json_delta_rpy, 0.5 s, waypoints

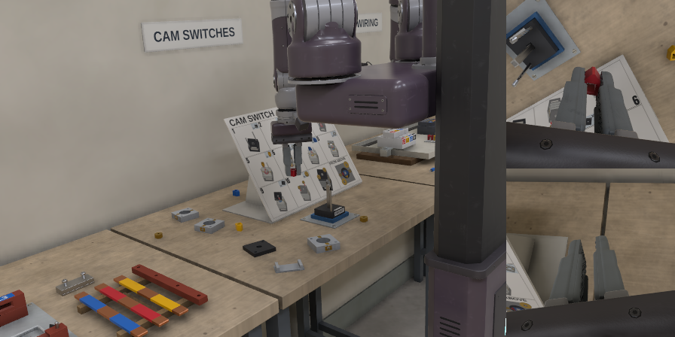R 454 -460 200, 72 18 -67, 25 -97 1, 13. L 303 12 142, 2 0 -100, 67 74 1, 14. Base. Camera -498 920 466, 70 -67 -25, -71 -70 -8

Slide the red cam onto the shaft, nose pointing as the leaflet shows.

{"right": {"position": {"x": 0.0, "y": 0.3, "z": 0.1}, "rotation": {"roll": -0.1, "pitch": 0.0, "yaw": 0.0}, "grip": 0.13}, "left": {"position": {"x": -52.2, "y": -75.5, "z": -18.8}, "rotation": {"roll": 0.0, "pitch": 0.2, "yaw": -43.4}, "grip": 0.01}, "base": {"forward": -0.2, "left": 0.0, "turn_left": 0.0}}
